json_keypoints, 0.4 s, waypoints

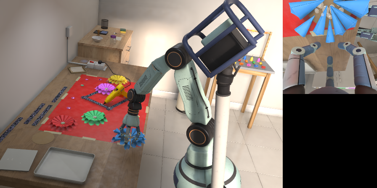R 316 -92 808, 4 25 -97, -80 58 12, 50, tips 0 -37 148, 29 17 148, -24 14 147. Base. Camera 218 1137 1722, 4 -89 -45, -99 -11 13
{"arm": {"points": [310.6, -122.3, 924.3, 343.4, -112.4, 804.2, 287.6, -71.8, 812.4], "thumb": [0.0, -36.6, 148.3], "index": [28.9, 16.6, 148.1], "middle": [-24.5, 14.4, 146.8]}, "base": [0.0, 0.0, 0.000]}

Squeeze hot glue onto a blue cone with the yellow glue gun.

{"arm": {"points": [310.6, -122.3, 924.3, 349.0, -116.4, 803.3, 282.0, -67.7, 813.2], "thumb": [0.0, -47.8, 148.1], "index": [38.6, 22.0, 149.6], "middle": [-24.6, 14.6, 146.7]}}
